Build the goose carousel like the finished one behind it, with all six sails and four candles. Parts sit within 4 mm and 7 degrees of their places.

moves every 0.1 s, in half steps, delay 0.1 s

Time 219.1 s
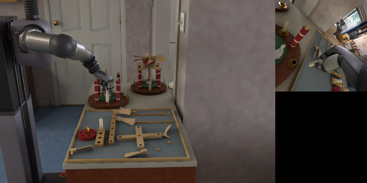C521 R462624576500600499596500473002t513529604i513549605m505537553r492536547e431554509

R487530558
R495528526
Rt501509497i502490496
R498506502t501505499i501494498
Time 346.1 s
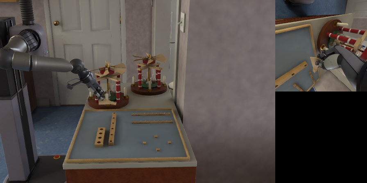C521 R456629567563569464502545589000t512535604i521544605m505546605r492536547e361573539

R461376528490488520500t503515494i497491496m500492496
R459370531488488523500
R457368531489488525500
R458366535487488525500
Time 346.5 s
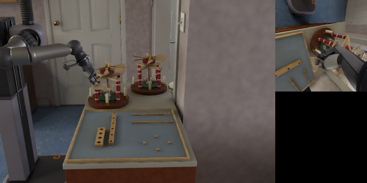C521 R449610571558573464491549587000t513534604i520544605m506546605r492536547e361571539

R463372548479488529500
R473384567470488531500
R486410593454488534500
R500440610443490532500
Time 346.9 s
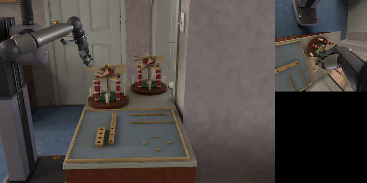C521 R442589578549578460477556579000t513534604i520544605m506545605r492536547e370561541

R509468616434492526500
R515490615430496518500
R516506607429498510500e607396644
R514518599427500503500e585398664
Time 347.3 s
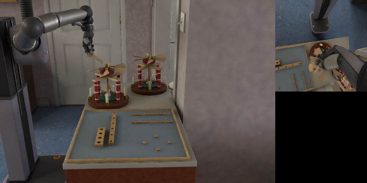C521 R443581596539565435462576554000t513534604i520544605m506545605r492536547e392541556

R508526588427502494500e563408677
R500530580428504486500e548430686
R492534569429504480500e534452687
R484538560430504476500e522474687
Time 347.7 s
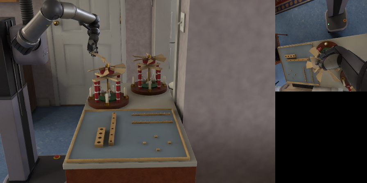C521 R444584611538532413464592518000t513534604i520544605m506545605r492536547e404525585

R478542553434502475500e512496687
R477546548440502476500e508520672
R481552535455502481500
R486554521471502488500
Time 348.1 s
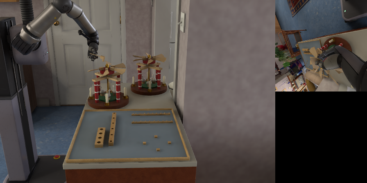C521 R441589620538489408478595480000t513534604i520544605m506545605r492536547e407523617

R494542509487500495500
hold
R498506500
hold
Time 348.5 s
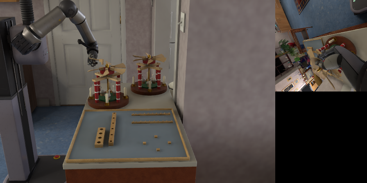C521 R440596622536475410483593468000t513534604i520544605m506545605r492536547e410530628

hold
R500508500505498503500
R500518498509496504500
R500518498509496504500
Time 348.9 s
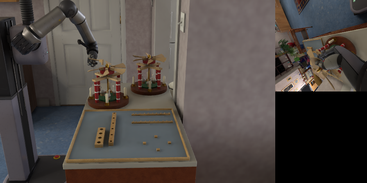C521 R440597622536476410482593468000t513534604i520544605m506545605r492536547e410530628

Rt504515494
hold
hold
hold
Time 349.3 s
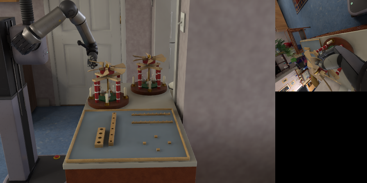C521 R440599622538480410481594472000t513534604i520544605m506545605r492536547e410530627

hold
R500500500500502500500
R500502500
R500504500
R498506500
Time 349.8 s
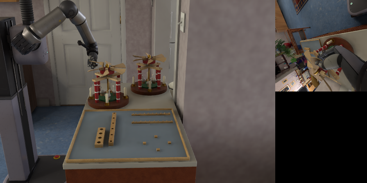C521 R440599622538480409481594472000t513534604i520544605m506545605r492536547e411530627

R498508502
R498510502
R498510502
R498510500
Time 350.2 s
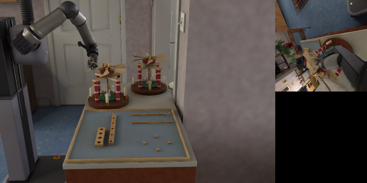C521 R440601622538480409481594472000t513534604i520544605m506545605r492536547e411531627

R498510500
R498510500
R500512500
R500510500
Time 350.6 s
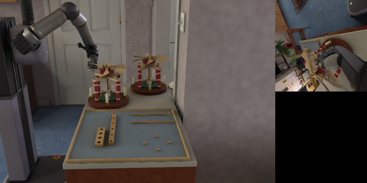C521 R440603622538480409481594472000t513534604i520544605m506545605r492536547e412532628

hold
hold
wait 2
R498498502
hold
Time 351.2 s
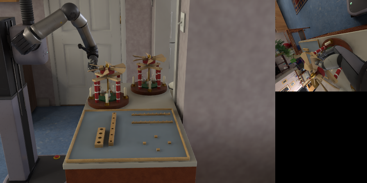C521 R440604622538480409481594472000t513534604i520544605m506545605r492536547e412533628

R496498503
hold
hold
hold
hold
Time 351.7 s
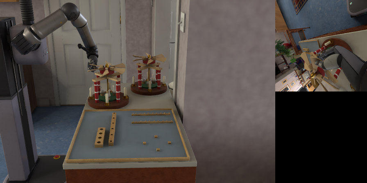C521 R440604622538480409481594472000t513534604i520544605m506545605r492536547e412533628

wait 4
R498500498
hold
Rt502515494
hold
hold
